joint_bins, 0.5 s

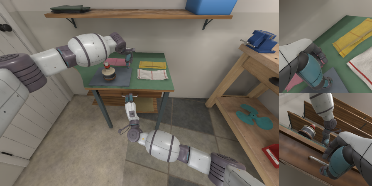R joints 65 22 -75 94 -87 -66 111, 740 96 672, 96 15 -23, 23 4 97, 25, tips 21 35 154, 30 81 154, 6 81 154. L joints 118 30 -86 72 57 -54 42, 1008 114 807, 9 -1 -100, -98 16 -9, 50, tips 21 -23 153, 30 -93 155, 6 -93 155. Torso joints 288. Base. Head 2 46. Camera 256 3 1238, 69 2 -72, 3 -100 0

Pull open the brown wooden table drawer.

132 126 131 120 129 132 133 49 128 129 127 128 127 128 128 127 128 128 128 128 128 128 128 128 107 128 128 128 128 128 128 128 128 128 128 128 128 128 128 128
